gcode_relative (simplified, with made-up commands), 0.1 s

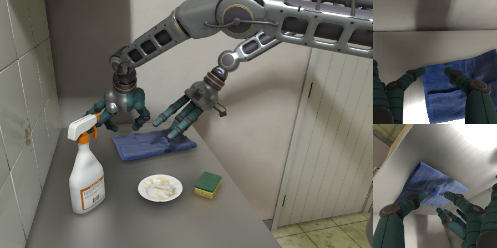R 785 454 72, 20 51 -84, -59 75 31, 58, tips 0 -44 232, 37 164 207, 0 42 235, -37 164 206. L 919 635 66, 45 -13 -89, -27 -96 0, 57, tips 0 44 232, 37 -164 207, 0 -41 235, -37 -164 207. Camera -133 973 553, 78 -48 -39, -50 -86 5

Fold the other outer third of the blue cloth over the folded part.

T1 G91 G1 X0.2 Y0.3 Z-6.4 A0.0 B0.0 C0.0 S57.9
T2 G91 G1 X-0.1 Y0.1 Z0.0 A0.0 B0.0 C0.0 S58.0
